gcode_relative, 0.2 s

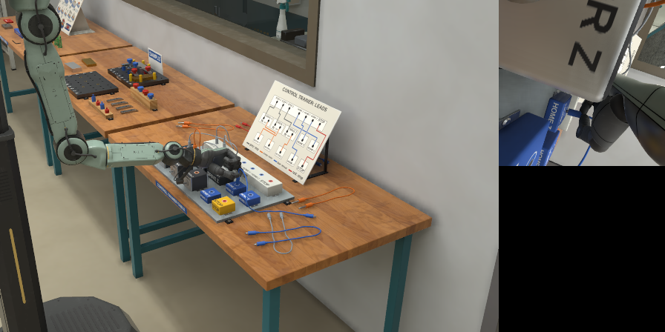R 667 -163 74, 51 -78 -36, 84 54 2, 0, tips 19 48 127, 25 65 131, 8 54 76, -13 52 68. Base. Camera -342 -1846 1078, 47 76 -44, 85 -52 1

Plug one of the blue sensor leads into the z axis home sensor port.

G91 G1 X-2.4 Y-2.0 Z0.2
